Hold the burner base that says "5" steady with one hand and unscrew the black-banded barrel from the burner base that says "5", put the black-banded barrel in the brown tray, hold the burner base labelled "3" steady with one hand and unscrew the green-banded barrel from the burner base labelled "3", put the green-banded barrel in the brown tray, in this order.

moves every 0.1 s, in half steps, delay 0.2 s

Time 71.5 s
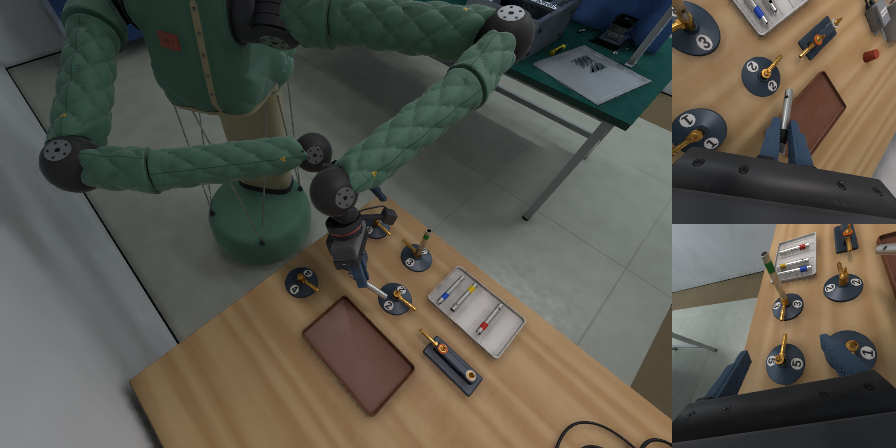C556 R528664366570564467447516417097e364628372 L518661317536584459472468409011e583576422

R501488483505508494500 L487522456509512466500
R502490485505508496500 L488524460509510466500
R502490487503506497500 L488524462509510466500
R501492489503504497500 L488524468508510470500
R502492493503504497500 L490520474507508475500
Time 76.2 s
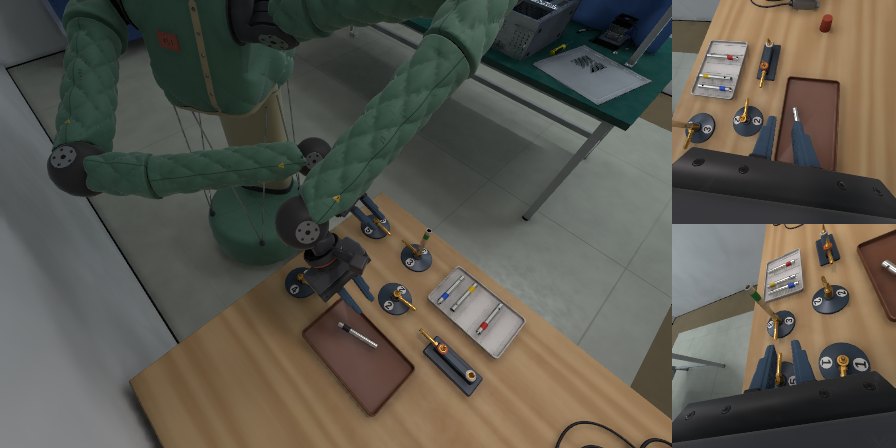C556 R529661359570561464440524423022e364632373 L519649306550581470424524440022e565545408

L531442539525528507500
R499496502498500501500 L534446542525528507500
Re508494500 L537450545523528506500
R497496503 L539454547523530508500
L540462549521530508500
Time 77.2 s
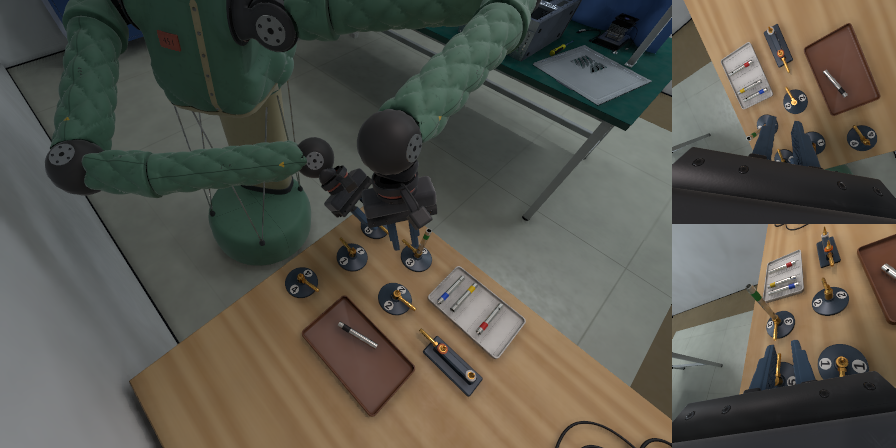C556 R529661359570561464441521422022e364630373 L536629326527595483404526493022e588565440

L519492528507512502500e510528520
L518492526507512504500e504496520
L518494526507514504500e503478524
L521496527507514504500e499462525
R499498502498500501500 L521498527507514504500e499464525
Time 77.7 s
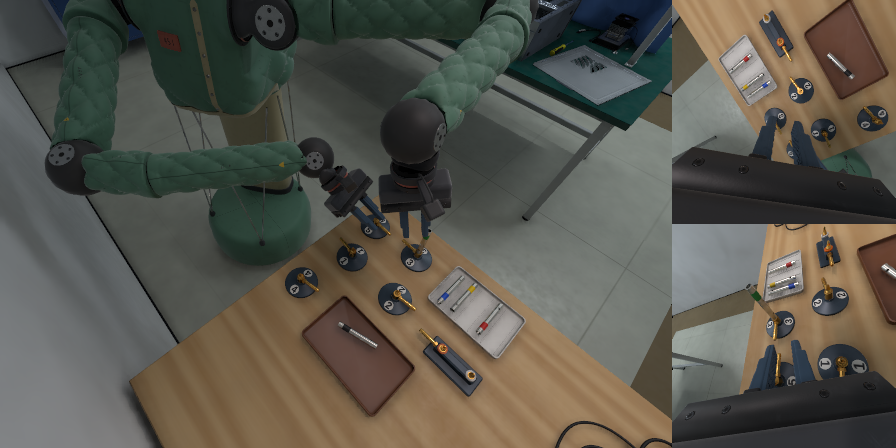C556 R529661359570561464441521422022e364630373 L541628331522597487403523505022e592577447

L521500529508514506500
L528508537509522510500
L539518547512530511500
R499496504498500501500 L540528550512532513500
L534538544512532513500
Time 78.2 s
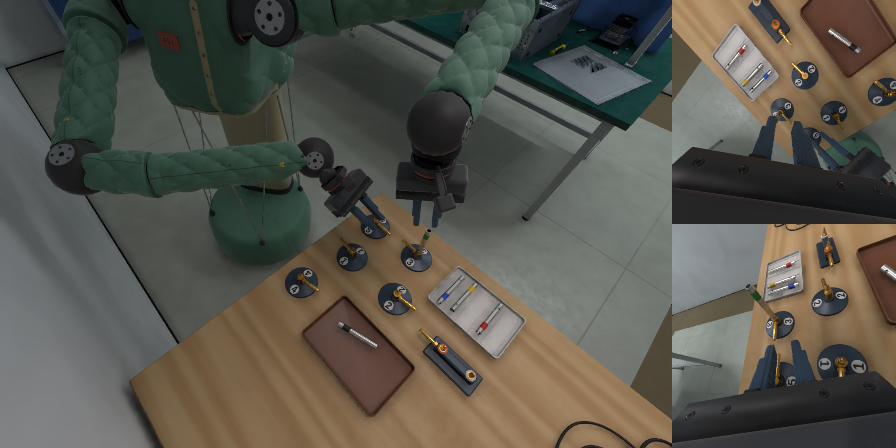C556 R529661359570561463441521422022e364630373 L547630339514599491404516523022e591563457

L527542536512530513500
R498498501 L521540527510526512500
L512530517507518508500
L506518513504512505500
L500506508
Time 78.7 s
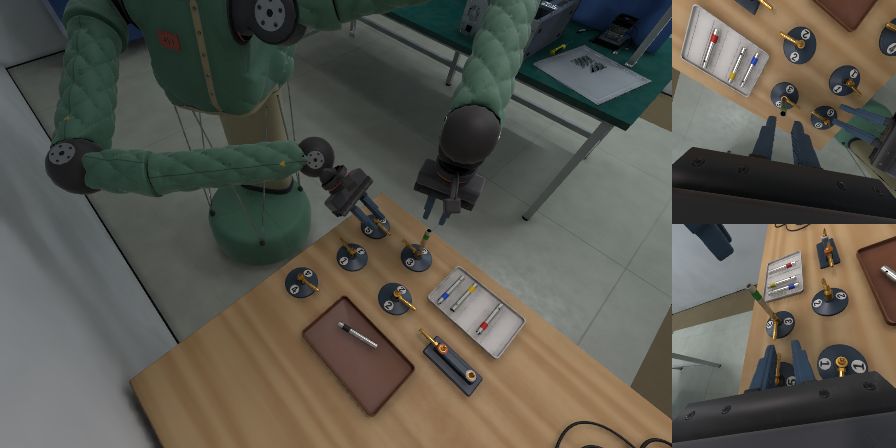C556 R529661359570561463441520422022e364630373 L555640348502600499412502548022e591557466

hold
hold
R499496502 L499496502
L499498502
L499506502
L499516502
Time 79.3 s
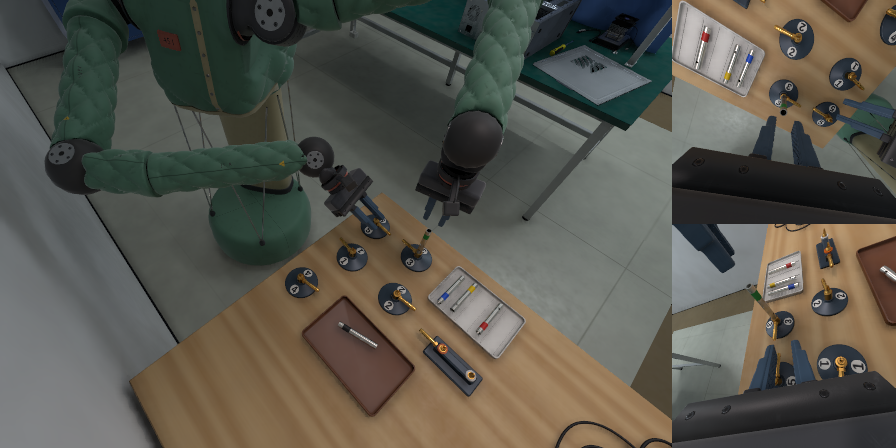C556 R529661359570561463441520422022e364630373 L556642349500600500414500551022e591557467

L499530502
L499542502
L499548502
L498546501
L499542502
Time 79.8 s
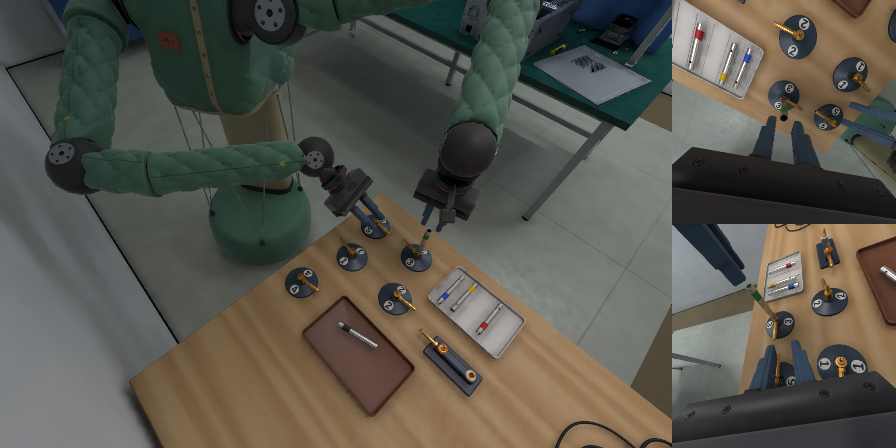C556 R529661359570561463441520422022e364630373 L556649349500600500414500551022e591559466

L499538502
L499528504
L499516502
L499506502
hold
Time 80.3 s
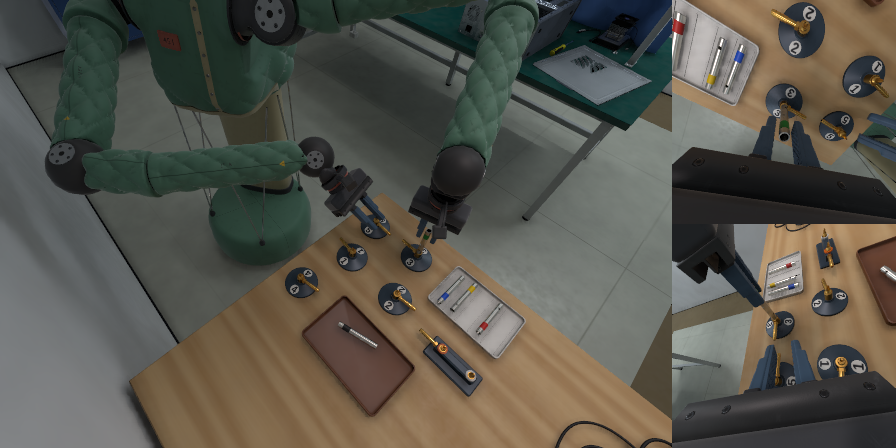C556 R529661359570561463441520422022e364630373 L556660349500600500414500551022e592562463

hold
L499496502498500501477
hold
hold
hold
hold
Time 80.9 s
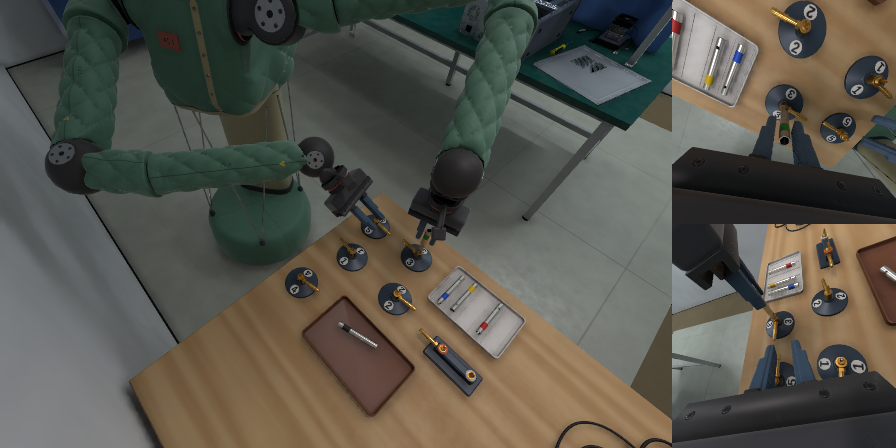C556 R529661359570561463441520422022e364630373 L556661349500600499414500551022e592562463

hold
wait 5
L499492502
L496488501
L488482502500494500500
L477482501500486500500
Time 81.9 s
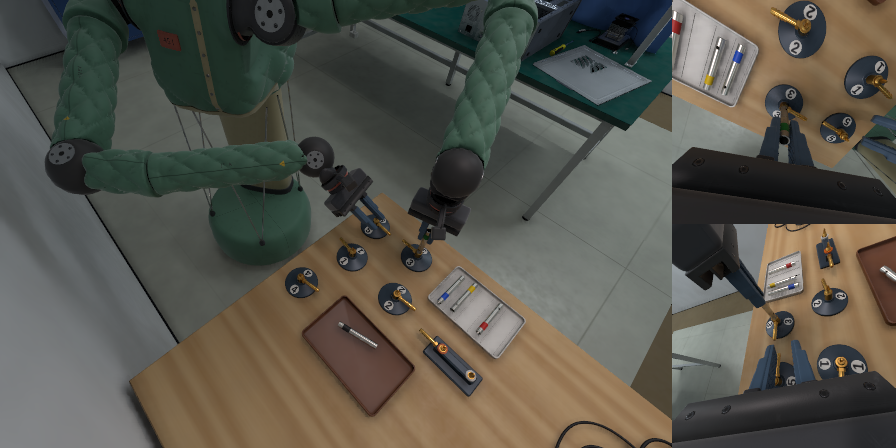C556 R529661359570561463441520422022e364630373 L556661349500600499414500551012e592562463

L466486500500476500500
L461492497500472500500
L470502499500478500500
L481508499500486500500
L490508503
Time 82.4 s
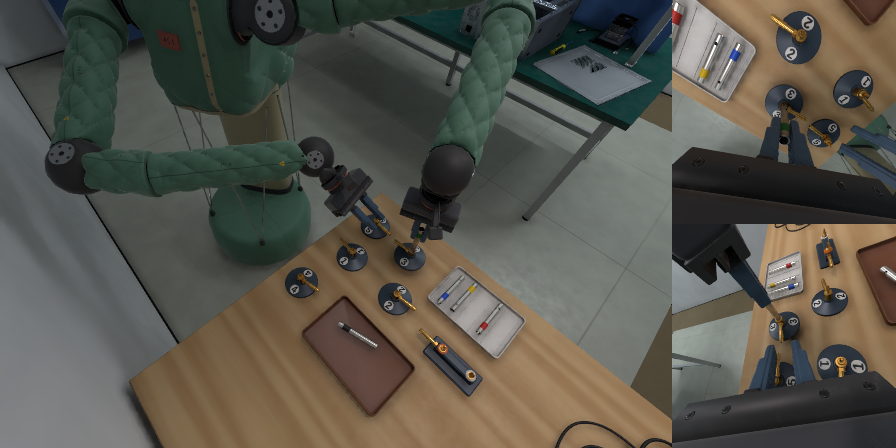C556 R529661359570561463441520422022e364630373 L550659348500600500407500538012e592564461

L495502504
L497498503
hold
hold
hold
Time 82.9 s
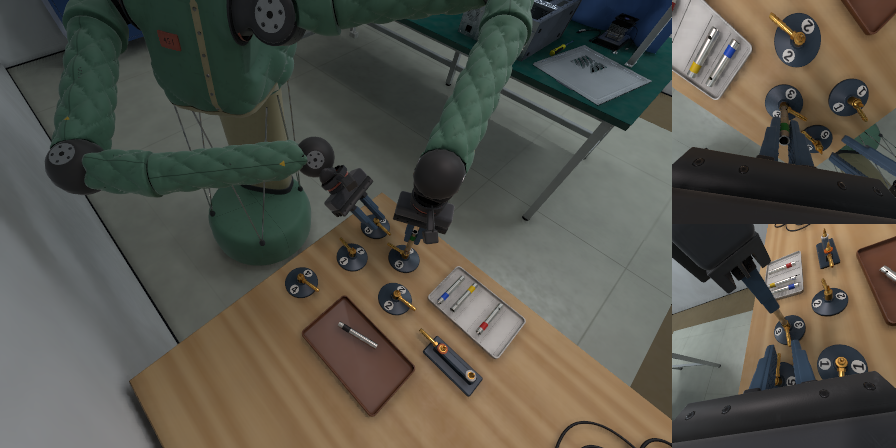C556 R529661359570561463441520422022e364630373 L548661348500600500405500532012e593566460

R504504499498498499500
R510510497
R520522490
R529532485
R535540483e546518513
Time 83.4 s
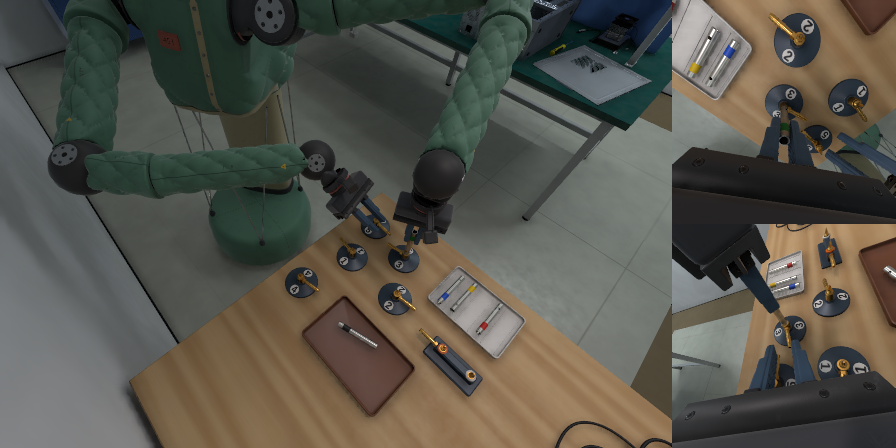C556 R531664357571560463442520421022e366631373 L547661348500600500405500532012e593566460

R533542484e546516513
R528540487
R518538490
R509528495
R504520499
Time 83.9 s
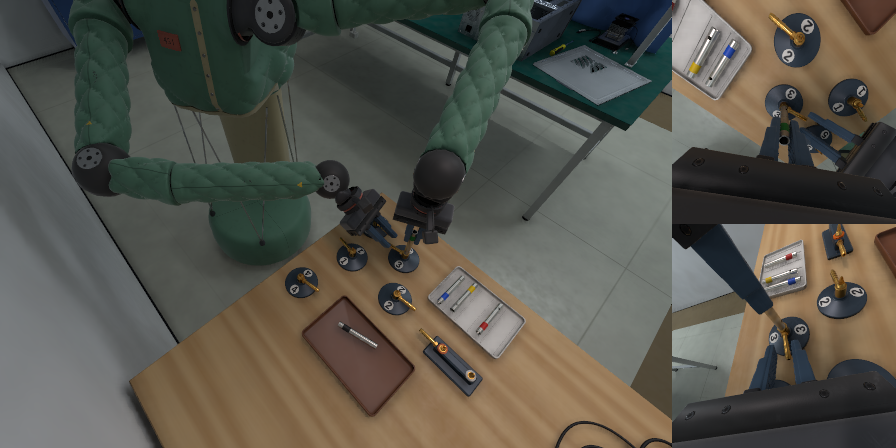C556 R539674353570560463442519421022e373635376 L548661348500600500405500532012e593566460

R500512500
R499504502
hold
hold
hold
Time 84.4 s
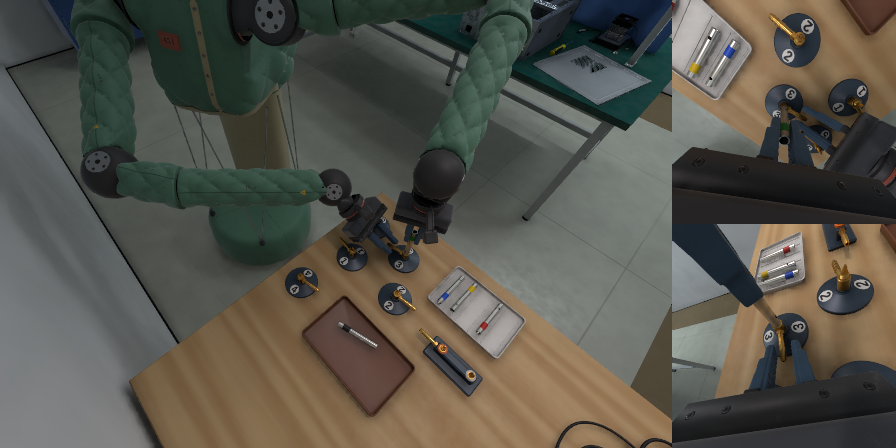C556 R540679353571560463442520421022e375639377 L548661348500600500405500532012e593566460

R499496502500500500479
hold
hold
R499496502
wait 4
L499496502500492500500
L499496502499456498500
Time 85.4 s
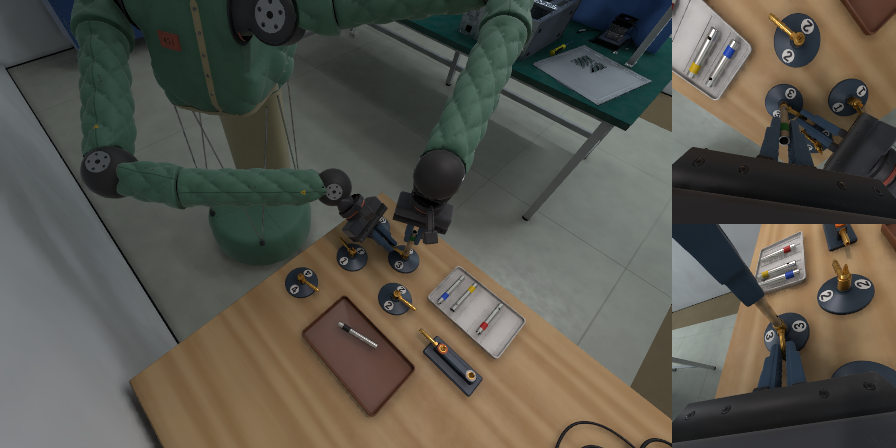C556 R540679353571560463442520421008e375638377 L548661348500600500405500532012e593566460

L499496502499418498500
R499496502498502501500 L499496502500394500500
L501496502500390500500
L501496502500392500500
L499496502499388498500
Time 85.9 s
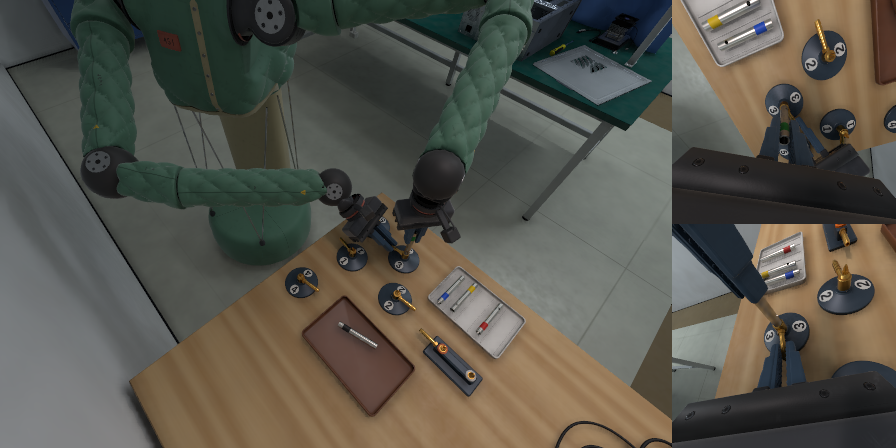C556 R540679353570560462441519421008e375638377 L548661348500600500406500466012e592565459

R496496501500500500500 L499496502499388498500
L499496502499392498500
L501496502501392498500
L501496504502392499500
L501496504499390498500
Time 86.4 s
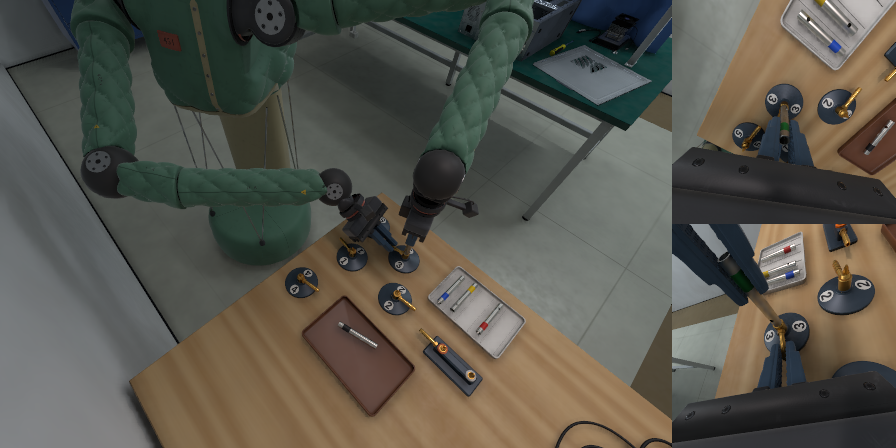C556 R540679353571560463442519421008e375638377 L547661348500600500466500406012e592563459

L499496504501390498500
L499496504501390498500
L501496504502398499500
L501496504502436499500
L499496504501474498500
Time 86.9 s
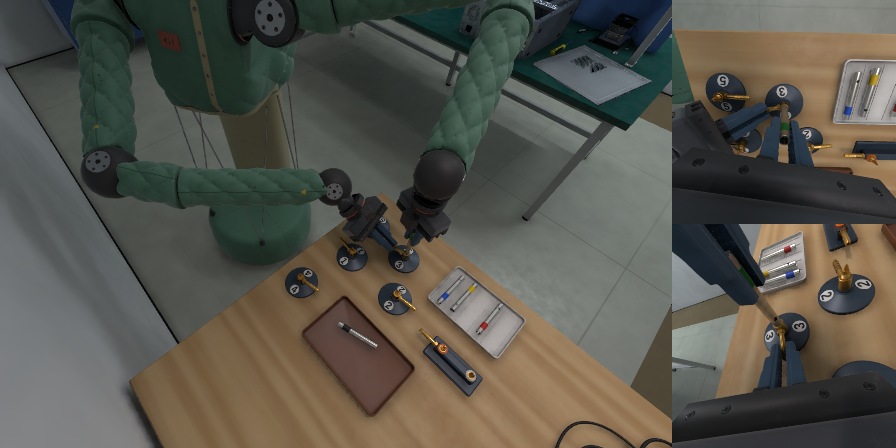C556 R540679353571560463442519421008e375638377 L547661347499600500559500419012e591561458

hold
hold
L499498504502500499511
hold
hold
hold
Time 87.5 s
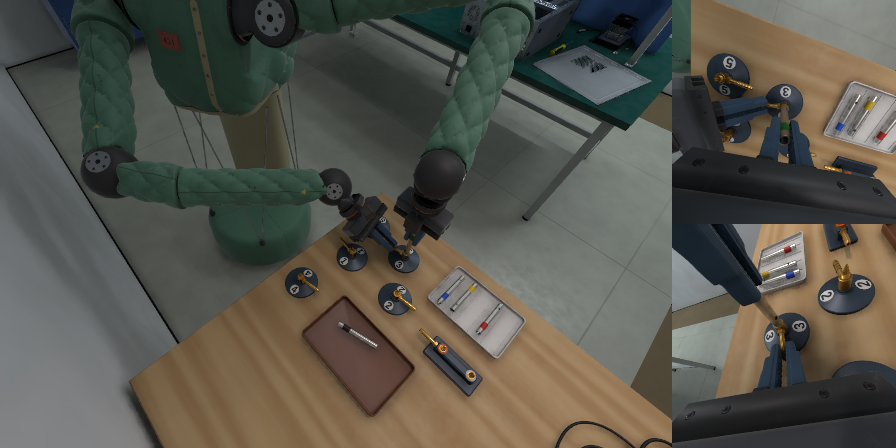C556 R540679353571560463442519421008e375638377 L548661347499600500574500433012e591560458

L499496502500508500500
L499496502500546500500
L499496502500588500500
L499496502500612500500
L499496502500614500500
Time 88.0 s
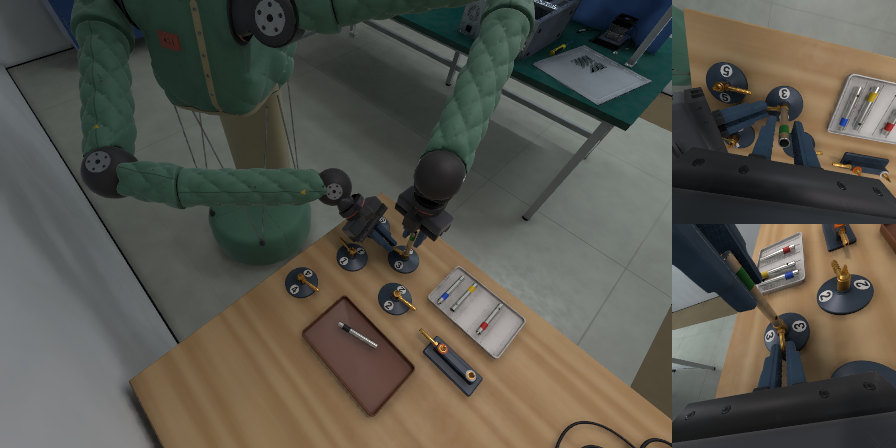C556 R540679353570560463442519421008e375638377 L548661348500600501550501413023e591561458

L498494501498616501500
L498494501498618501500
L499496502500614500500
L499498504499616498500
L499496502500614500500
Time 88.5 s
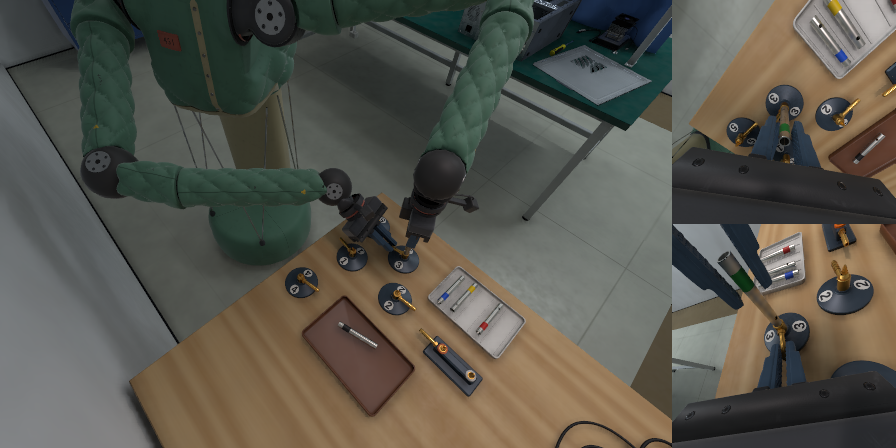C556 R540679353570561463441519421008e375638377 L548661348500600500452500412023e592564459

L499496502500616500500
L498496501500614500500
L499496502500616500500
L499496502500616500500
L499496502500614500500
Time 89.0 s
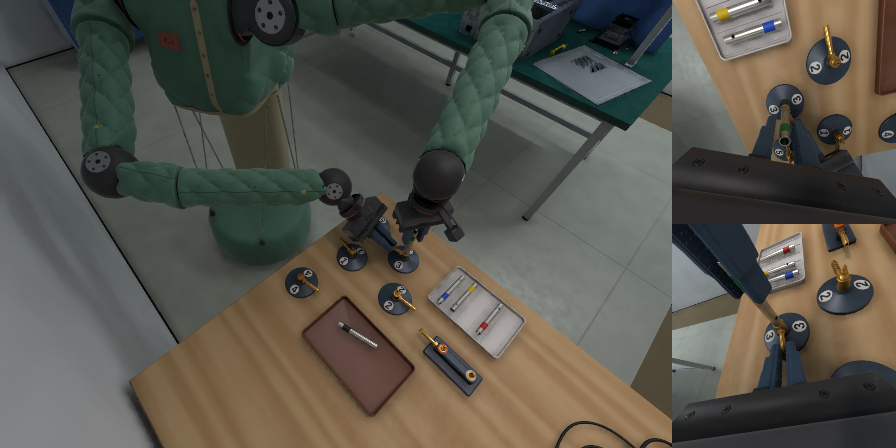C556 R540679353570561463441519421008e375638377 L548661348500600500401500485023e592565459

L499496502500614500500
L499496502500616500500
L499496502498616501500
L499496502498614501500
L499496502500616500500
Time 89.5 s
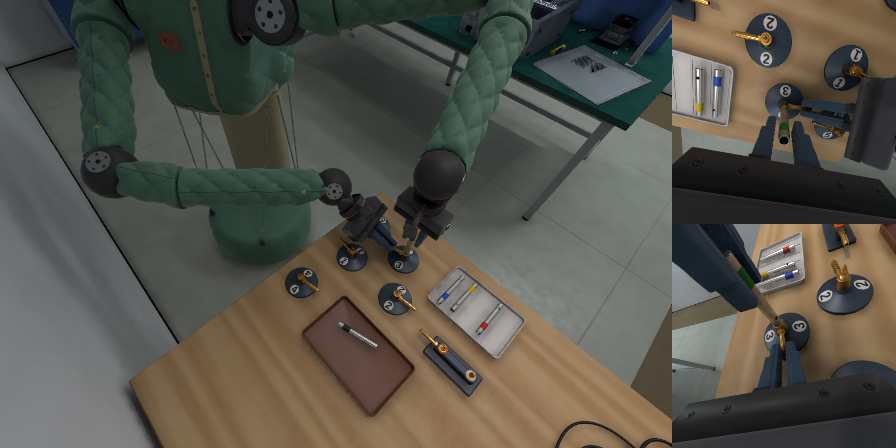C556 R540679353570561463441519421008e375638377 L548661348500600500443500582023e593567460

L497496503500616500500
L498496501500614500500
L499496502498614501500
L499496502498614501500
L499496502500616500500
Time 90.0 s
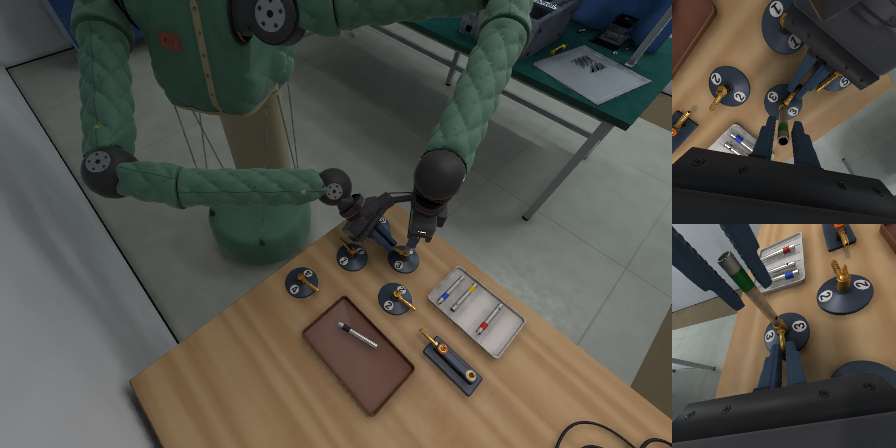C556 R540679353570560463441519421008e375638377 L548661348499600500541500591023e593568460

L499496502499614498500
L499496502500616500500
L499496502498616501500
L499496502498608501500
L499496502500570500500
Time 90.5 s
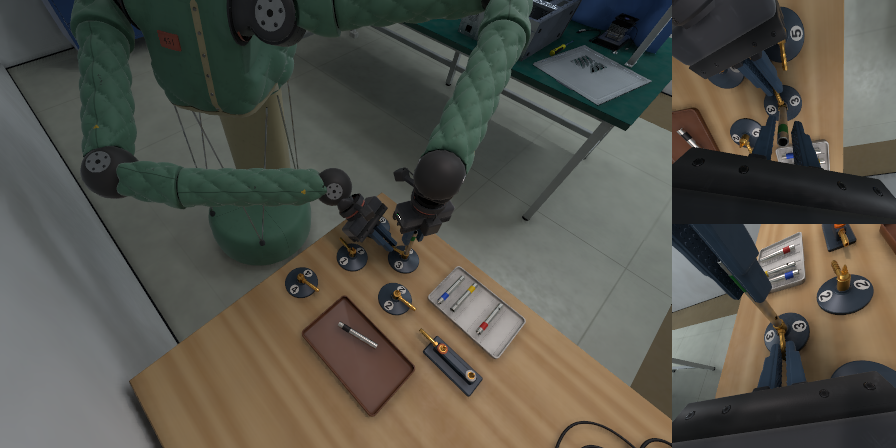C556 R540679353570560463441519421008e375638377 L548661348500600501597500523023e593569460

L499496502500526500500
L499496502500504500500
hold
L497496503500500500477
L496496501
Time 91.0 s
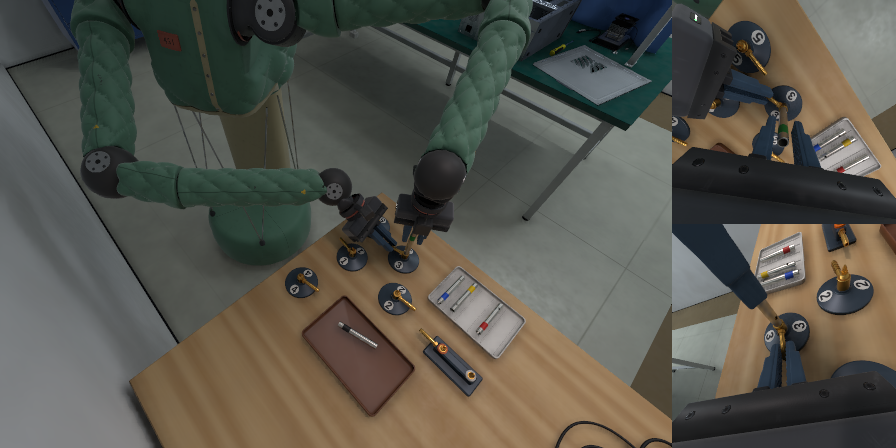C556 R540679353570560463441519421008e375638377 L548661348500600500598501481023e593570460

L496496499
hold
hold
hold
L498496501498492501500
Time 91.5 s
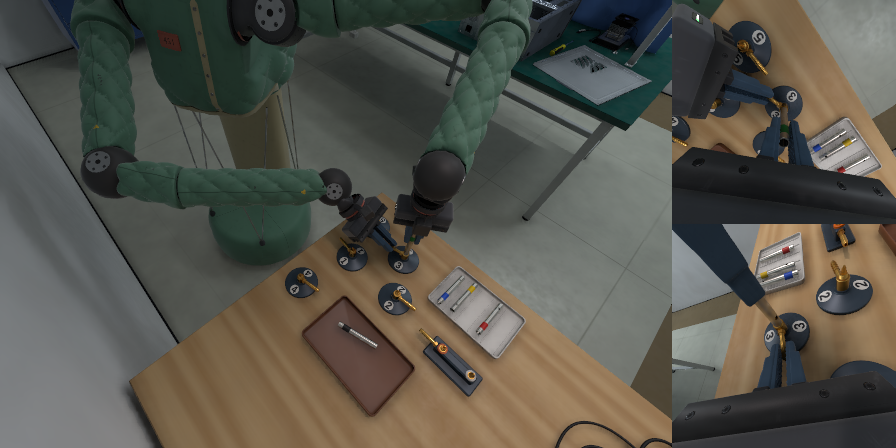C556 R540679353570561462441519421008e375639377 L547661347500600501598500481012e593570460

L498496501498454501500
L498496501498414501500
L498496501499390498500
L498496501499384498500
L498496501498382499500
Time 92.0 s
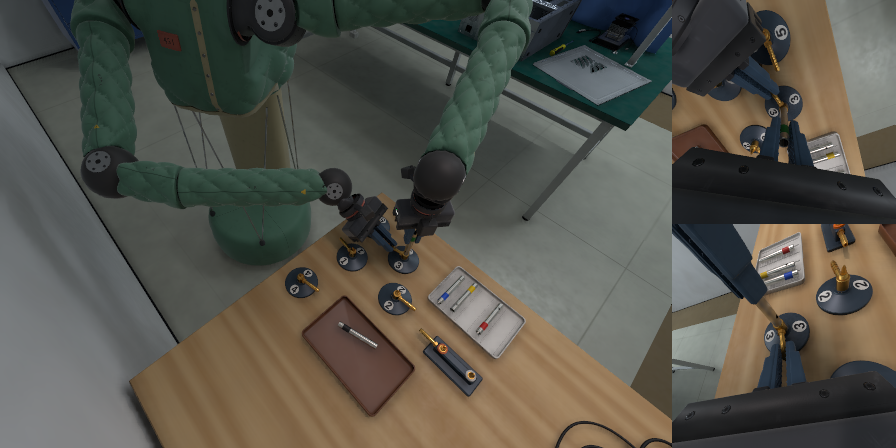C556 R540679353570561462441519422008e375638377 L547661347499600501595500530012e593570460

L499496502498382499500
L501496502499384498500
L501496502499386498500
L501496502499386498500
L501496502499386498500
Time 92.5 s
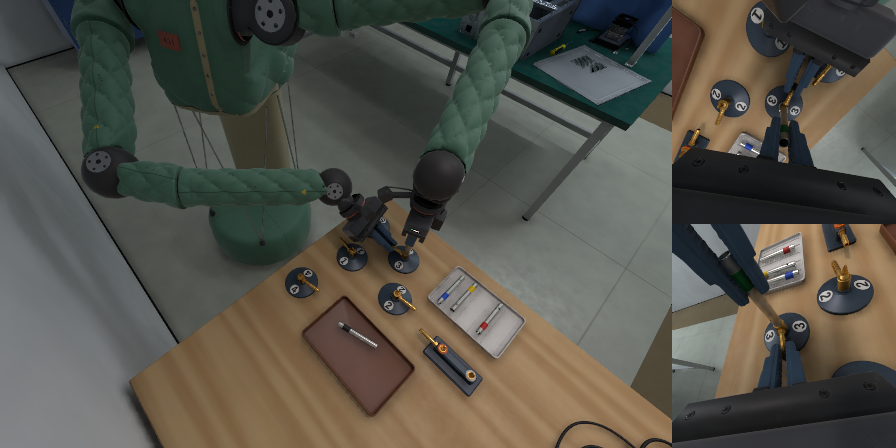C556 R540679353570560462441519421008e375638377 L547661347499600500522500597012e593568460

L501496502499386498500
L499496502499382498500e503520491
L499496504501386498500
L499496504502384499500
R498496501 L499496504502386499500
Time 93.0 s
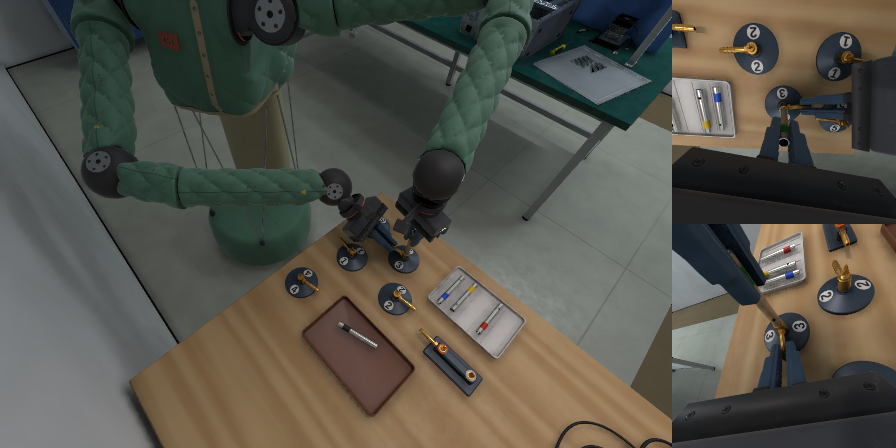C556 R540679353570560463442519421008e375638377 L547661347500600499436500577012e593567460

L499496504502384499500
L499496504502384499500
L499494504502384499500
L497494505502384499500
L497496505502384499500
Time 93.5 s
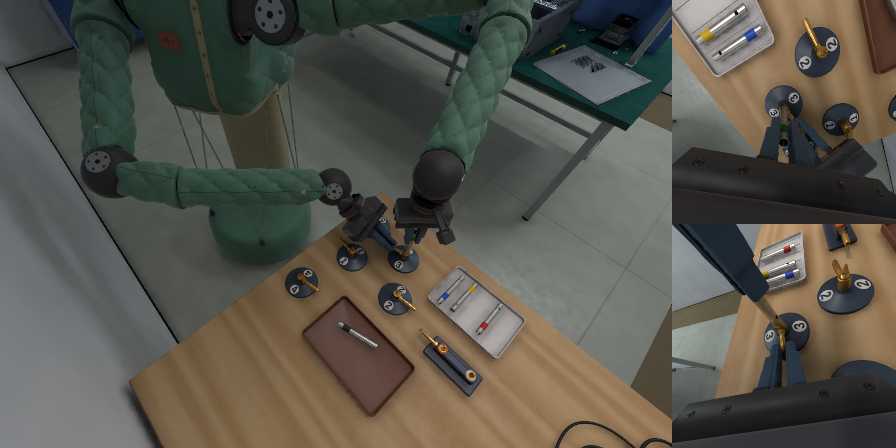C556 R540679353570561463442519421008e375638377 L547661347500600499401500486012e593566459

L497496505502386499500
L497496505500386500500
L497494503500384500500
L497494503501384502500
L497496503501386502500
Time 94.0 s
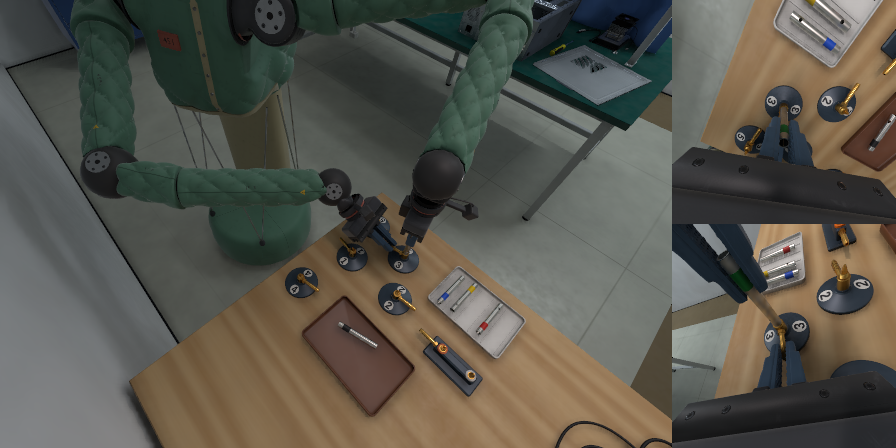C556 R540679353570560463442519421008e374639377 L548661347501600500471500404012e592564459

L497496503501384502500
L495494504500386500500
L497494503500392500500
L497494503501428502500
hold
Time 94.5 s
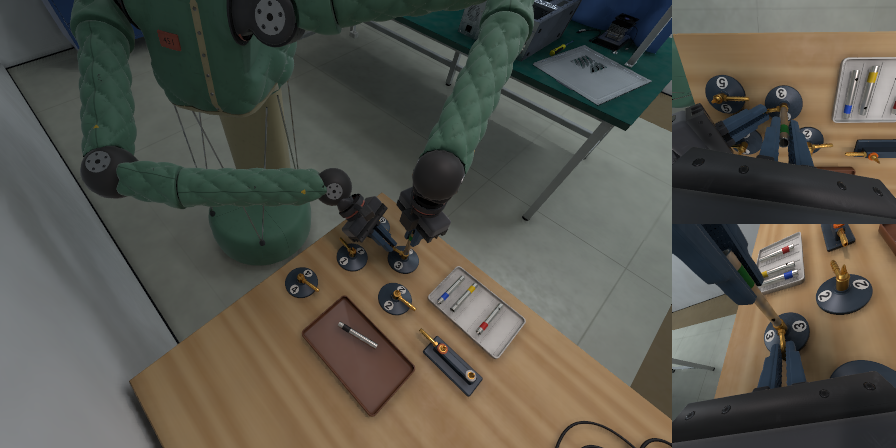C556 R540679353570561462441519421008e375638377 L547661347501600500565500424012e591562458

hold
hold
L497496503500500500511
hold
hold
hold
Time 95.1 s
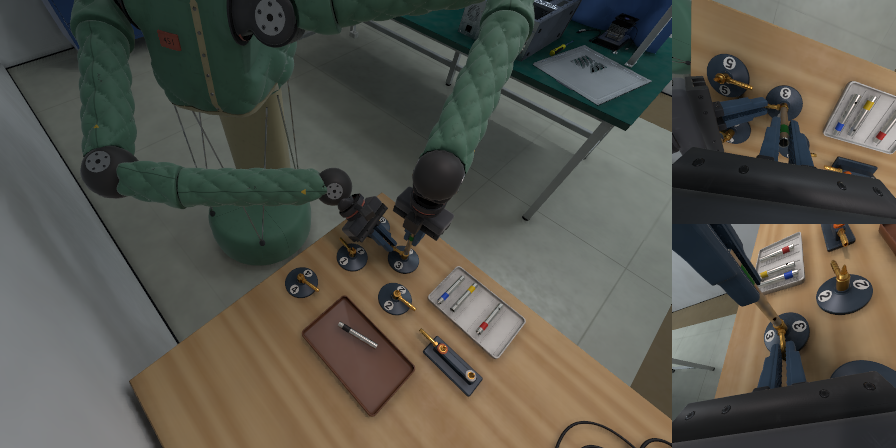C556 R540679353570561462441519421008e375638377 L547661347501600501574500433018e591562458

L499496502498526501500
L499496502498568501500
L499496502500602500500
L498496501500612500500
L498496501500614500500
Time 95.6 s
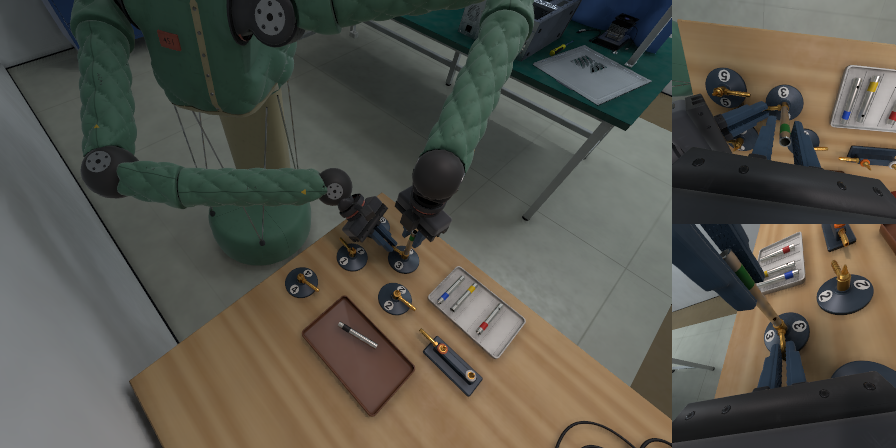C556 R540679353570561462441519421008e375638377 L547661347500600500541500409023e591563458

L499496502500616500500
L499496502500614500500
L499496502500616500500
L499496502500616500500
L499496502500616500500
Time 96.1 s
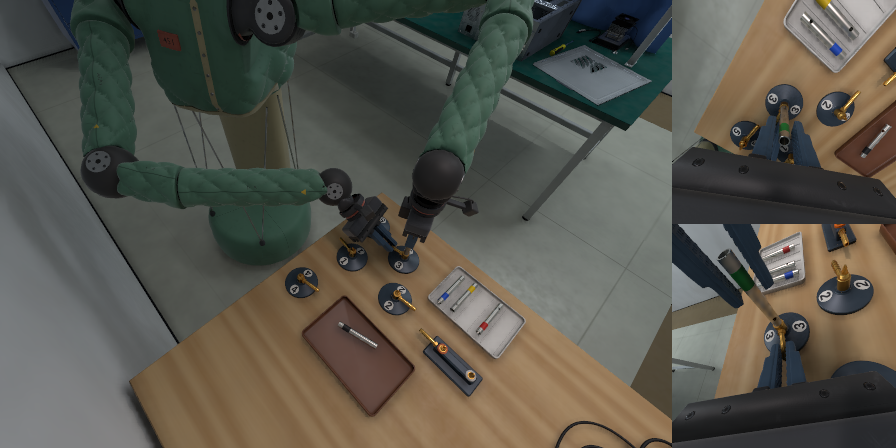C556 R540679353570561462441519421008e375638377 L547661347500600500444500417023e592565459

L499496502500616500500
L499496502500616500500
L499496502500616500500
L499496502500616500500
L499496502500616500500
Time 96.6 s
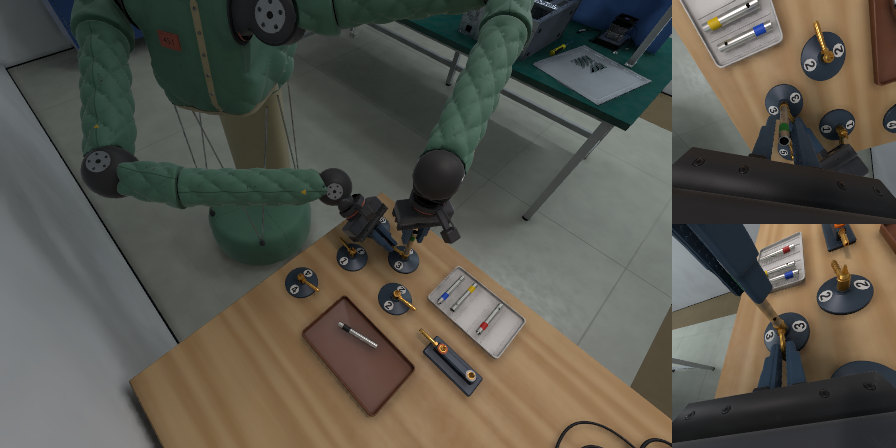C556 R540679353570561463441519421008e375638377 L547661347500600500400500494023e592566459

L499496502500614500500
L499496502498616501500
L499496502498614501500
L499494502499616498500
L497496503499616498500
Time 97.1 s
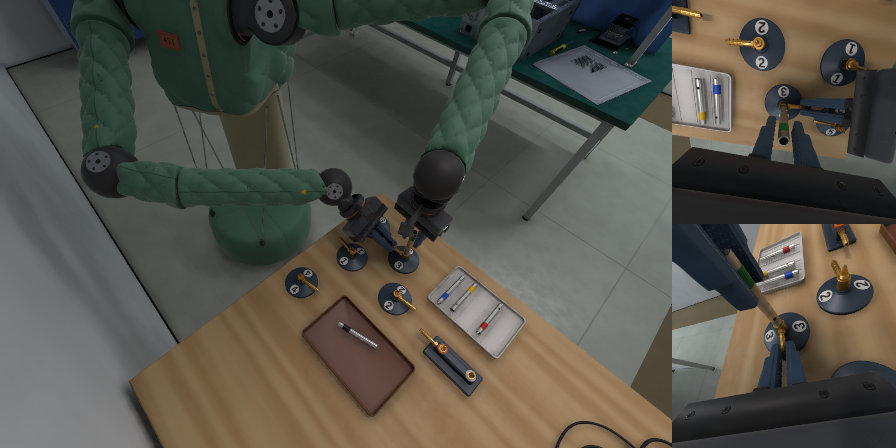C556 R540679353570561463441519421008e375638377 L547661347499600500452500588023e593567460

L496496501500616500500
L499496502500616500500
L501496502500616500500
L499496502500616500500
L499496502500616500500
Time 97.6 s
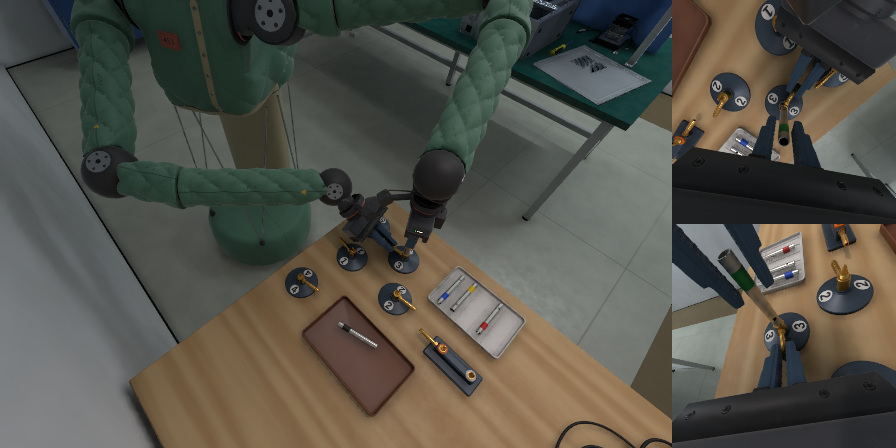C556 R540679353570561462441519421008e375638377 L547661347500600500550500587023e593569460

L499496502498616501500
L499496502498616501500
L497496503500614500500
L497496503500588500500
L499496502500546500500
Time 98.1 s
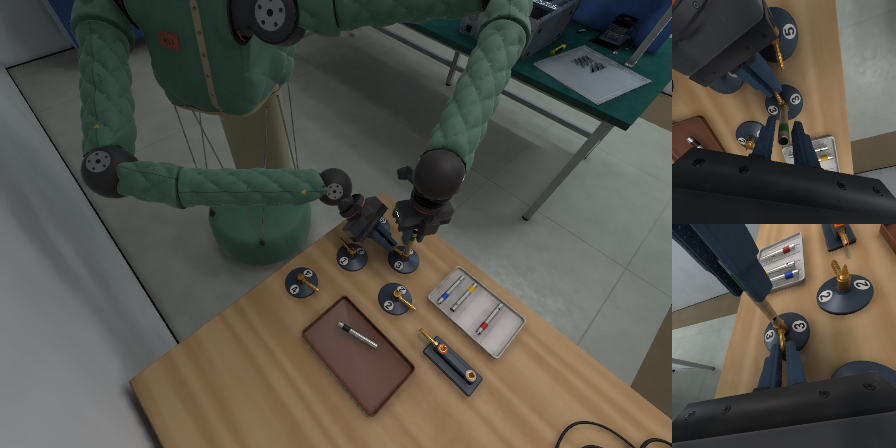C556 R540679353570561462441519421008e375638377 L547661347500600500600500502023e593570460

hold
hold
hold
L498496501500500500477
hold
hold
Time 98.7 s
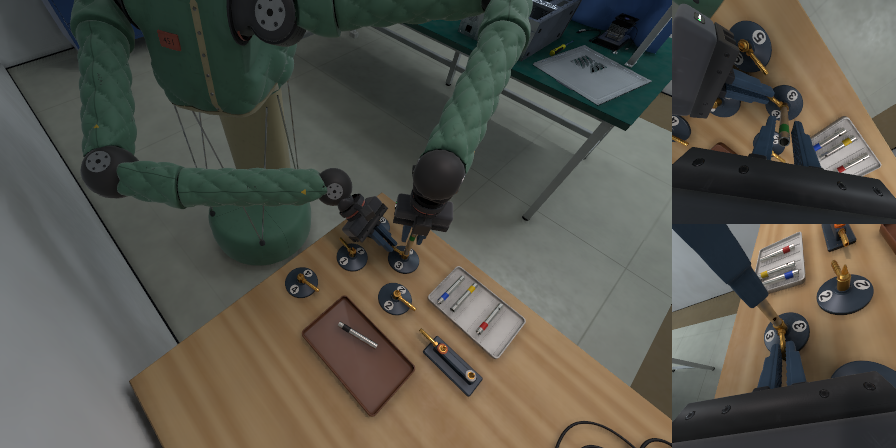C556 R540679353570561462441519421008e375638377 L547661347500600501598500481023e593570460

hold
hold
hold
L497496503500474500500
L497496503500432500500
L499496502500400500500
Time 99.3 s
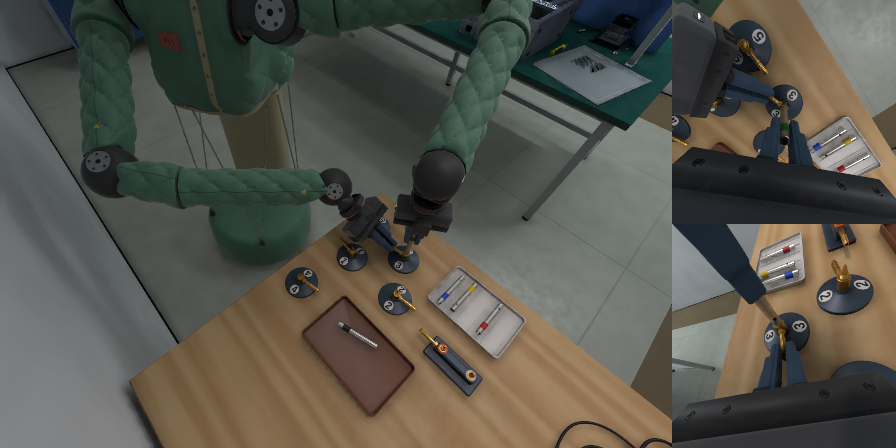C556 R540679353570561462441519421008e375638377 L547661347500600501598500483012e594570460

L499496502500388500500
L499496502500386500500
L499496502500384500500
L499496502500384500500
L499496502500386500500
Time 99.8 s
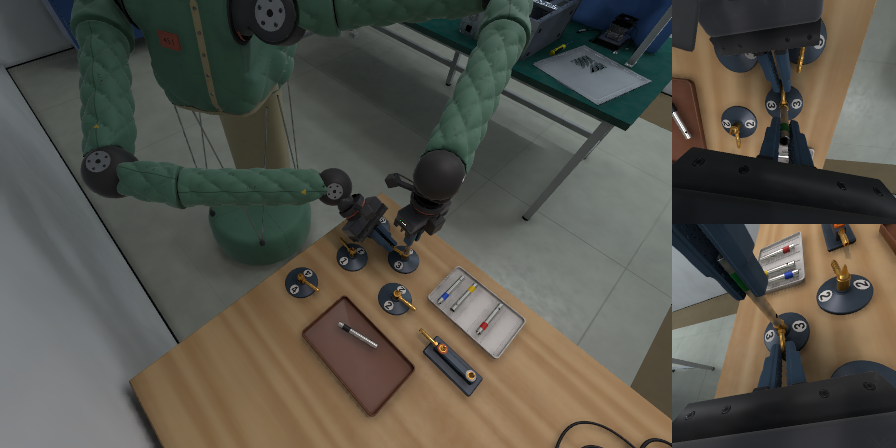C556 R540679353570561462441519421008e375638377 L547661347499600500567500574012e593569460

L499496502500384500500e502516491
L499496502500384500500
L499496502500386500500
L499496502500384500500
L499496502500384500500
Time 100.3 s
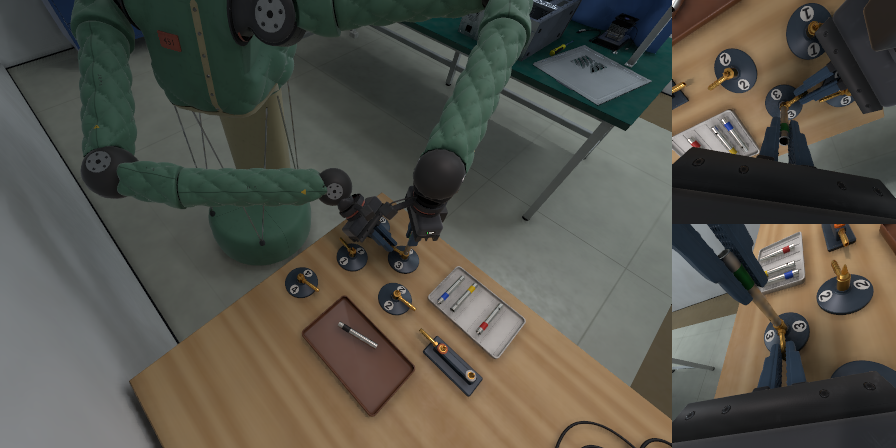C556 R540679353570561462441519421008e375638377 L547661347500600500482500598012e593568460

L499496502502386499500
L499496502502384499500
R499496502 L499496502500386500500
L497496505500386500500
L497496505500384500500
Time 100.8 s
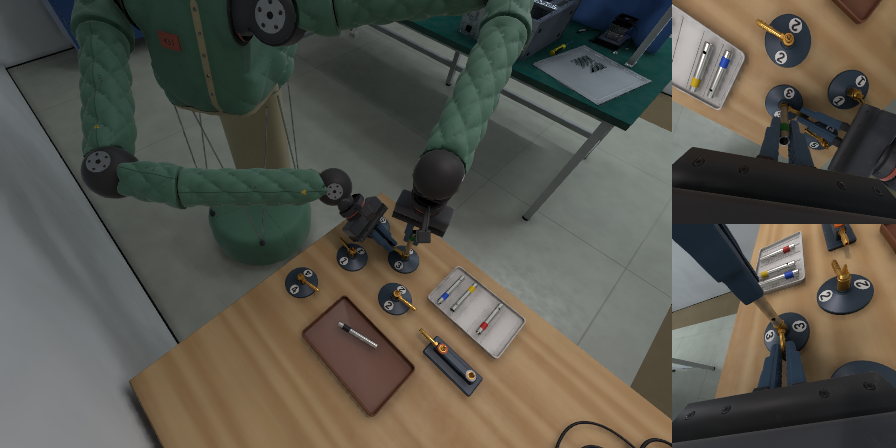C556 R540679353570561463441519421008e375638377 L547661347500600500407500536012e593567459

L497496503500384500500
L499496502502386499500
L499496502500384500500
L499496502500384500500
L499496502500384500500
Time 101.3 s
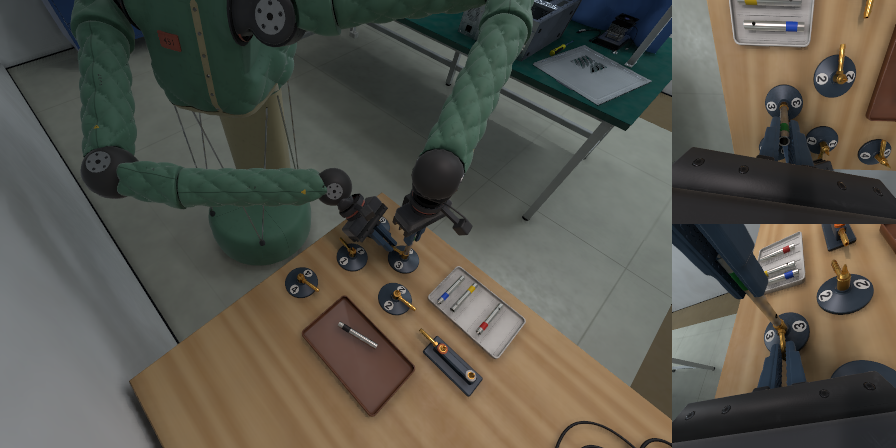C556 R540679353570561463441519421008e375639377 L547661347501600500420501440012e592565459

L499496502500384500500
L497496503500384500500
L497496503500384500500
L497496503501386502500e503516491
L499496502501386502500
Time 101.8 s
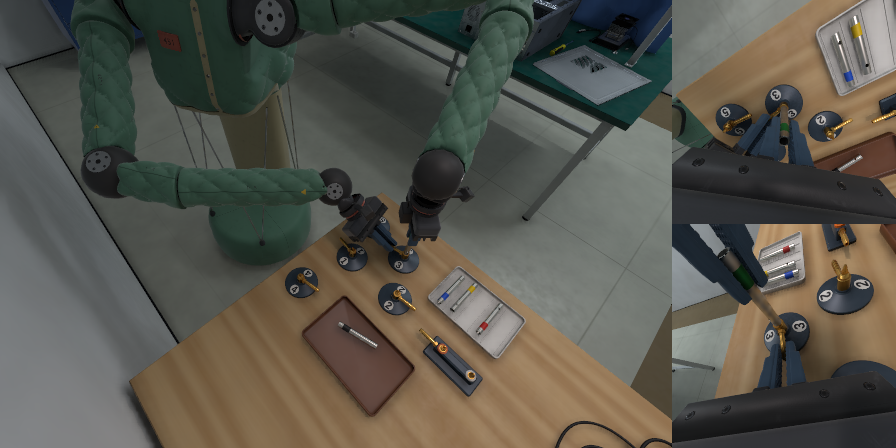C556 R540679353570561463441519421008e375638377 L547661347501600500511500401012e591563458

L499496502500410500500
L497496503500452500500
hold
hold
hold
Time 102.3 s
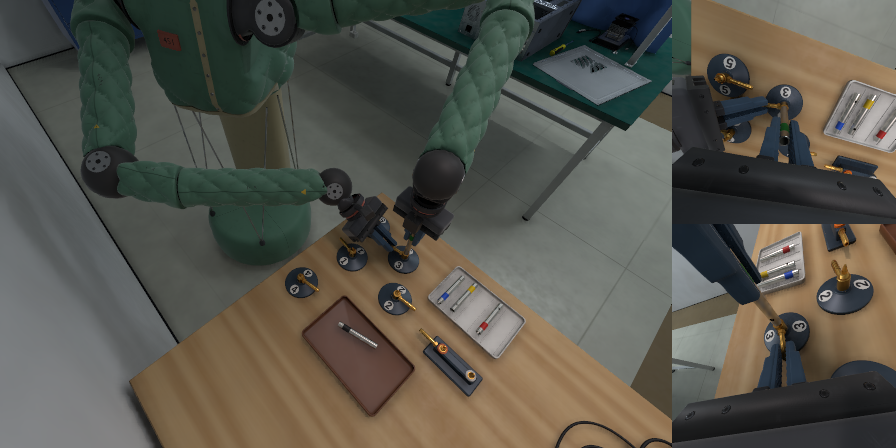C556 R540679353570561462441519421008e375638377 L547661347500600500574500433012e591562458

L499496502501500502511
hold
hold
hold
L499496502500526500500
L499496502498568501500
